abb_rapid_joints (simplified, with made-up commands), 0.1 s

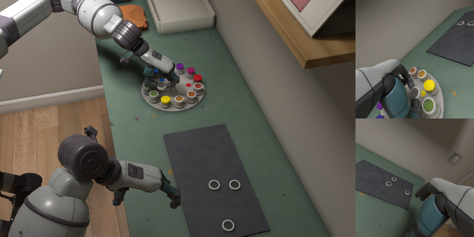R joints 99 60 -34 123 -115 100 -135, 681 -306 227, 0 0 -100, 100 0 0, 119, tips 21 -14 152, 30 130 154, 6 130 155. L joints 119 67 -82 119 60 -65 49, 739 282 67, 3 0 -100, -99 13 -3, 17, tips 25 -32 133, 26 -82 135, 9 -55 79. Torso joints 282. Base. Camera 732 -805 1088, 4 67 -74, 100 -6 0
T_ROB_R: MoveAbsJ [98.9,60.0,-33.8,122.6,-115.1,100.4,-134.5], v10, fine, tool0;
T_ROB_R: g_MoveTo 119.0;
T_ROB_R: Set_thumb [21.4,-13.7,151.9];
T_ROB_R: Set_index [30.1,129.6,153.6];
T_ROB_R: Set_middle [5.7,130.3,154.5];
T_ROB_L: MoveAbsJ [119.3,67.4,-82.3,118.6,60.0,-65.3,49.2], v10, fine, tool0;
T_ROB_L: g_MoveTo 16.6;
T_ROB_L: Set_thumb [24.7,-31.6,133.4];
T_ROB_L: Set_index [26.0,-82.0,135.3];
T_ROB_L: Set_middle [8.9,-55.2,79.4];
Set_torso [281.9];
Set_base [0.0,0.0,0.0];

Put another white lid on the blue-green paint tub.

T_ROB_R: MoveAbsJ [99.1,60.0,-33.8,122.5,-115.1,100.5,-134.6], v20, fine, tool0;
T_ROB_R: Set_thumb [21.2,-13.5,151.9];
T_ROB_R: Set_index [30.2,129.6,153.9];
T_ROB_L: MoveAbsJ [119.4,72.4,-82.6,120.6,61.4,-63.9,47.4], v300, fine, tool0;
T_ROB_L: g_MoveTo 1.4;
T_ROB_L: Set_thumb [25.2,-40.8,129.3];
T_ROB_L: Set_index [28.1,-68.8,130.3];
T_ROB_L: Set_middle [8.9,-55.2,79.3];
Set_torso [280.5];
Set_base [0.1,-0.1,0.0];
